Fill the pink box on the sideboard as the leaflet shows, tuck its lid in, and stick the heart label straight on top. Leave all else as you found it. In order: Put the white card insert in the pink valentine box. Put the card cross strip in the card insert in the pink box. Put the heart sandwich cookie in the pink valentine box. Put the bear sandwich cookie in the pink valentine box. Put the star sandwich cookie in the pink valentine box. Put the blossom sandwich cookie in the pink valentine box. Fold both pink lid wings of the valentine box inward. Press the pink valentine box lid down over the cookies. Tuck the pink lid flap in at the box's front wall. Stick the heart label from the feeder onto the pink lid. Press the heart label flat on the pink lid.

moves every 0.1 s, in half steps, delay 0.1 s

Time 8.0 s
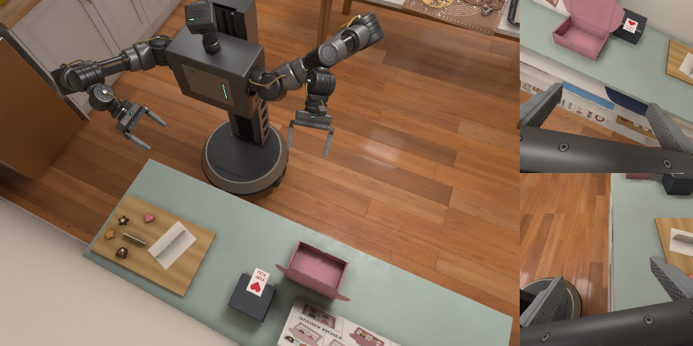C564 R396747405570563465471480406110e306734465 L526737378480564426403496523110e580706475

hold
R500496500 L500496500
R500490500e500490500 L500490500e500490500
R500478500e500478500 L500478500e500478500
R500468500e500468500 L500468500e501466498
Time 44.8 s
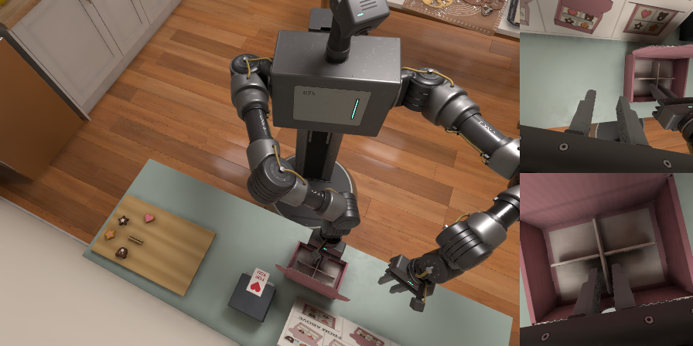C564 R534791299482591464410500545016e498693334 L576753276465593490423478560028e648679321

R497448501500502500500
R485432504501512494500
R466434511502524487500
R436446518502538481500e424440502
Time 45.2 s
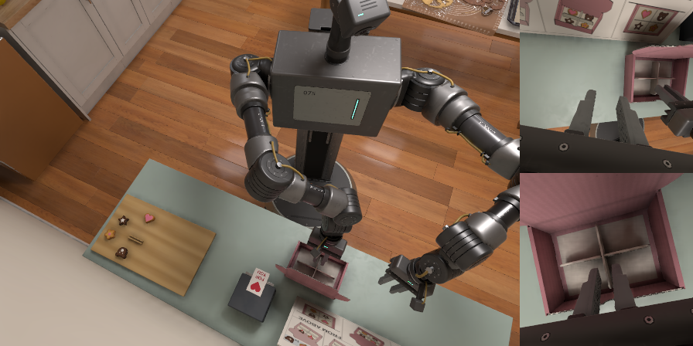C564 R532780300483592465413503549016e492685334 L576753276465593490423478560028e648679321

R409464528504550478506e401450504
R393476534505558476500e378472506
R390484536505560476512e377480513
R390486536507560477500e377482521
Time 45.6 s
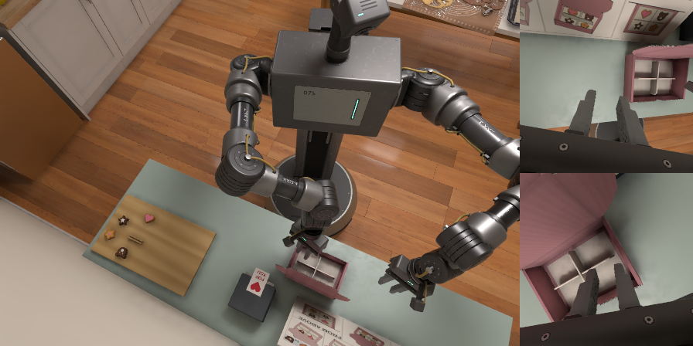C564 R514773305486595472437513576028e469677336 L576752276465593490423478560028e648679321

R390488536508562479506e378488529
R390488536508562479500
R390490536509562482506
R389492534510560485500
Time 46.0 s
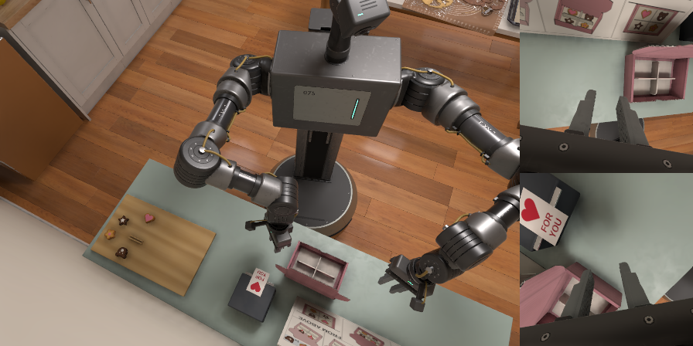C564 R492770313491598481477517596040e444676343 L576753276465593490423478560028e648679321

R389492534510562485506
R390492532510562487500e399502563
R389494534510562487506e408502567
R392494533511562490500
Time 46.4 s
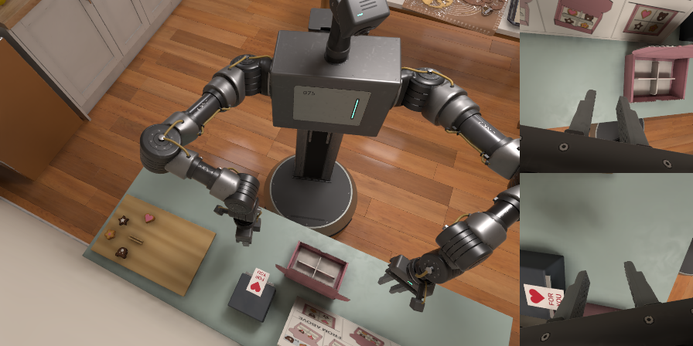C564 R469769320495599491522510597052e422676356 L576753276465593490423478560028e648679321

R390496532511562490505
R391498530512562493500e437494568
R389500529514562493500e451490561
R391500528515562496500e456498556
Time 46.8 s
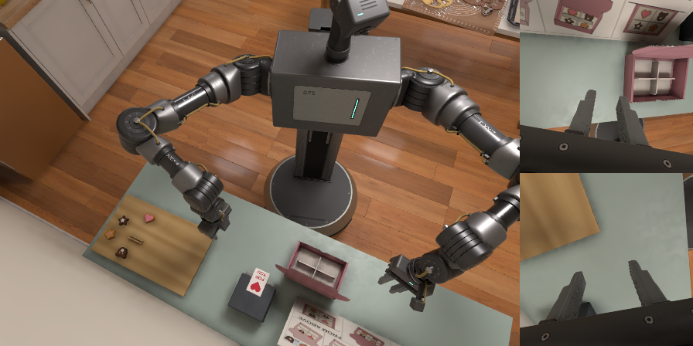C564 R450768325500600499557501582058e411677367 L576752276465593490423478560028e648679321

R391502530514562498500e456512555
R390504527513560500500e465514545
R387508528515562501500e474514536
R390512527517562501500
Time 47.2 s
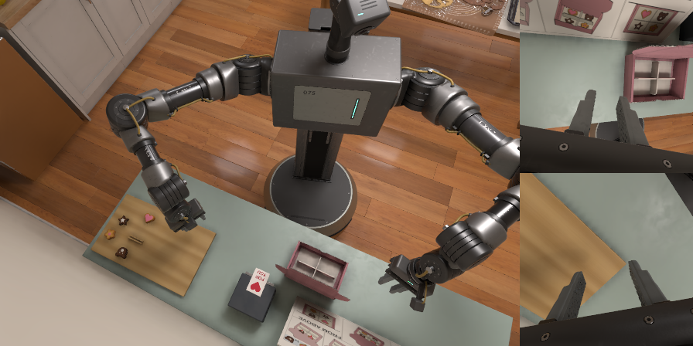C564 R424769332504599509589492545058e401679380 L576752276465593490423478560028e648679321

R390512527519562502500
R392514526518560504500
R392518526517560506500
R391522526518560509500
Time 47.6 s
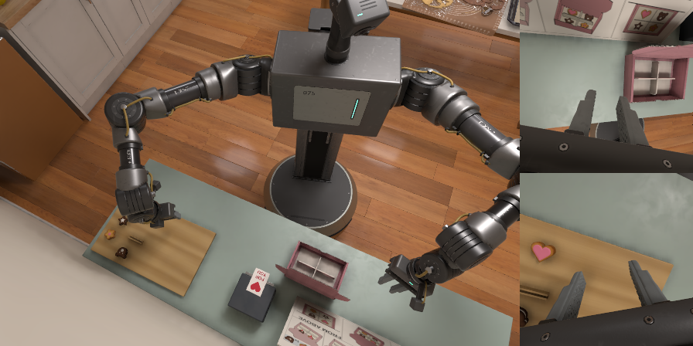C564 R402772338510598519600490501058e399683381 L576752276465593490423478560028e648679321

R397526522520558509500
R416530518518548509500
R440530514514536509500e536534446
R468518507508520506500
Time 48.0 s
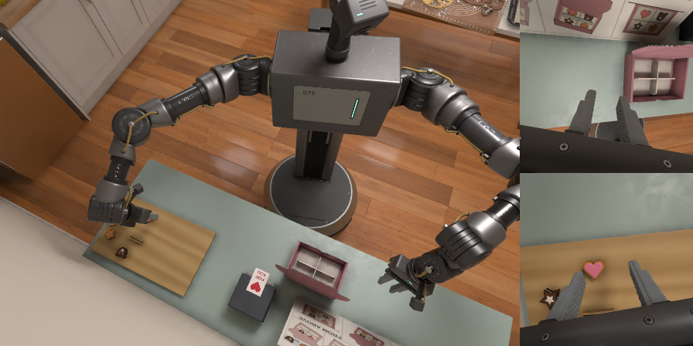C564 R383777343514595527593497462058e405691372 L576752276465593490423478560028e648679321

R488506501
hold
hold
R500500500
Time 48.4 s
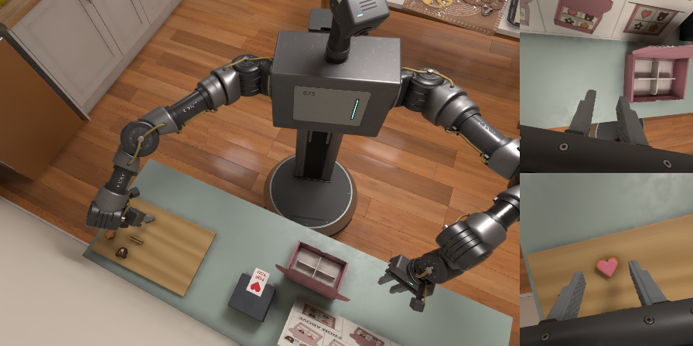C564 R380779343514595528590500457058e406692370 L576752276465593490423478560028e648679321

R500510500
R501526503
R502542505500498500500
R503550508
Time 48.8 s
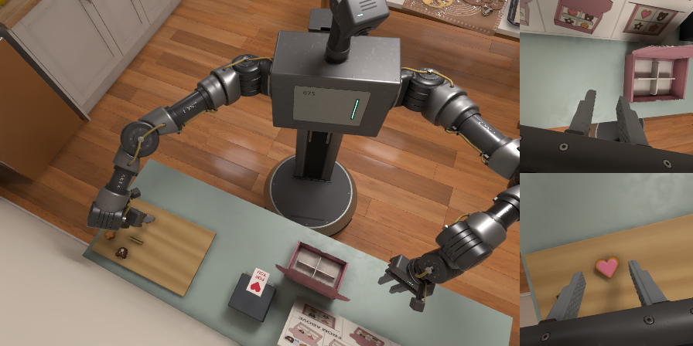C564 R380782343513595528590500457058e406695370 L576753276465593490423478560028e648679321

R502546505
R503538504
R501524503
R502510501
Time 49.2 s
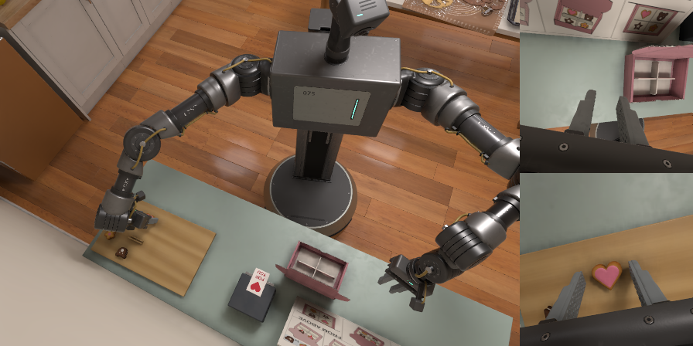C564 R380790344513595529591500458058e406699370 L576752276465593490423478560028e648679321

R500502500
hold
R500500500500500500496
hold
hold
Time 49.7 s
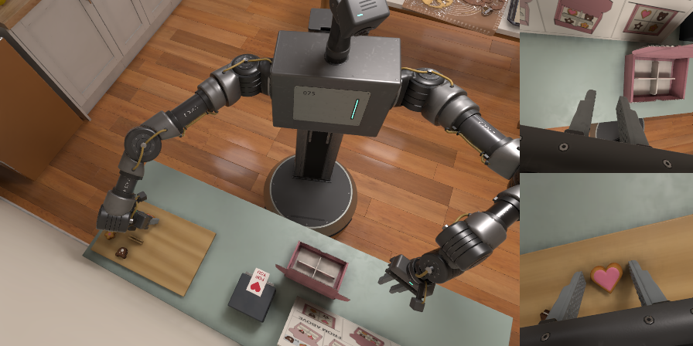C564 R380792344513595528591500458058e406700370 L576752276465593490423478560028e648679321

R500500500500500500496
hold
R500500500500500500496
hold
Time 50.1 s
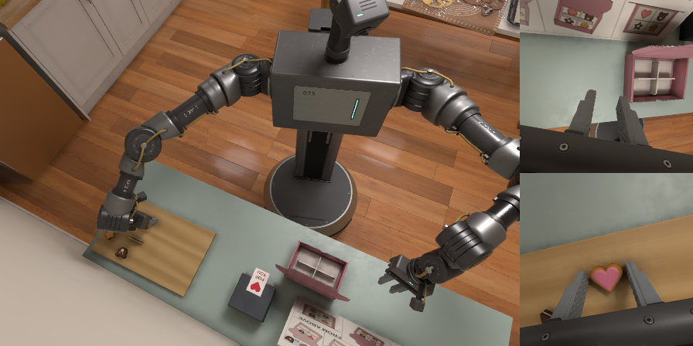C564 R380792344513595529591500458047e406700370 L576752276465593490423478560028e648679321

R500500500498500499496
hold
R500500500500500500496
hold
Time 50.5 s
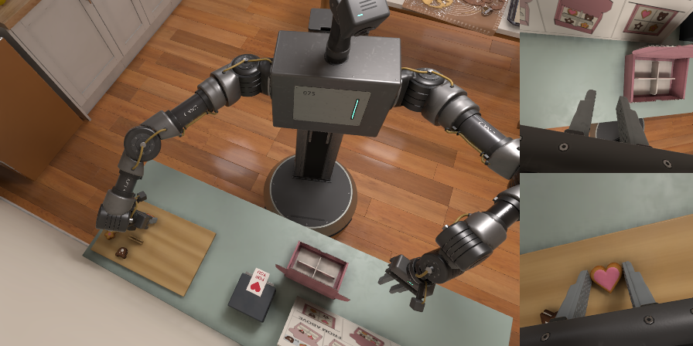C564 R380792344514595528591499458042e405700370 L576752276465593490423478560028e648679321

R502500501500500500496
hold
hold
hold
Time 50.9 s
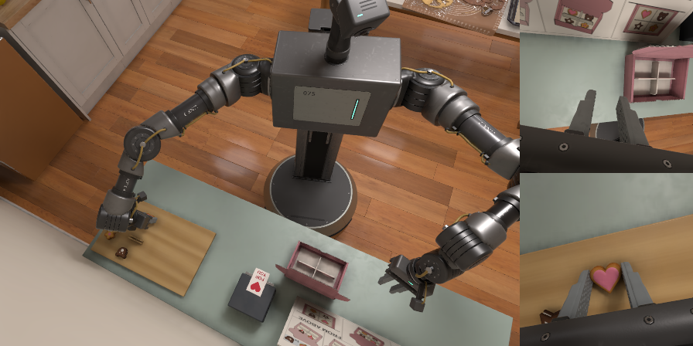C564 R381792344514595528591499458039e405700371 L576752276465593490423478560028e648679321

hold
R506478496498492499500
R518456491495484497500
R549450481486468496500
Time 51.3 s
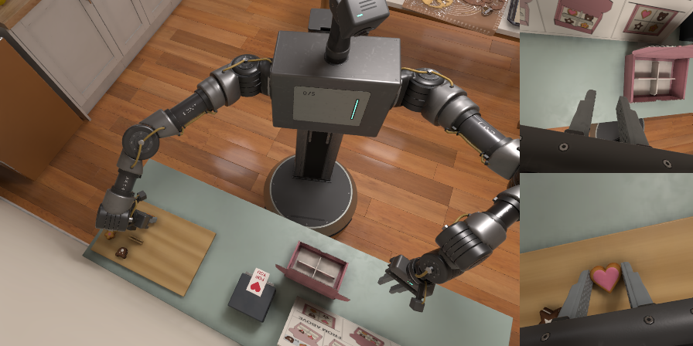C564 R382788343513595527593498463039e404696372 L576753276465593490423478560028e648679321

R582460472483454494500e475444543
R603470465478444494500
R608478463480440495500
R610484464480440495500
